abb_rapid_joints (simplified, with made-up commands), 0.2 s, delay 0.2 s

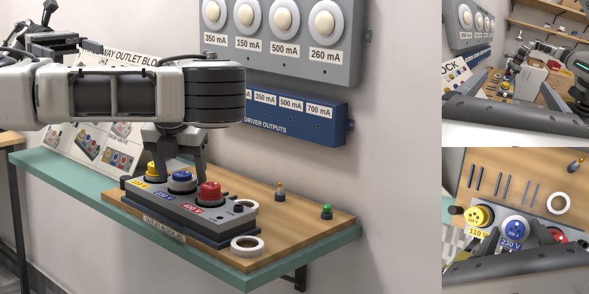R joints 92 49 -100 121 -106 67 43, 425 -130 90, 28 18 -94, 54 -84 0, 68. L joints 21 41 11 109 -54 85 -46, 386 207 293, 8 -99 -7, -100 -8 1, 110. Torso joints 370. Camera -225 -1053 506, 60 74 -30, 78 -63 0
T_ROB_R: MoveAbsJ [92.5,48.7,-100.4,121.0,-106.4,67.3,43.3], v10, fine, tool0;
T_ROB_R: g_MoveTo 68.4;
T_ROB_L: MoveAbsJ [21.1,41.2,11.4,109.0,-53.7,85.3,-46.0], v10, fine, tool0;
T_ROB_L: g_MoveTo 110.0;
Set_torso [369.5];

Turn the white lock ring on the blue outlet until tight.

T_ROB_R: MoveAbsJ [93.7,45.0,-100.1,109.0,-86.6,71.4,-17.8], v300, fine, tool0;
T_ROB_L: MoveAbsJ [21.1,41.1,11.5,109.0,-53.7,85.3,-45.9], v10, fine, tool0;
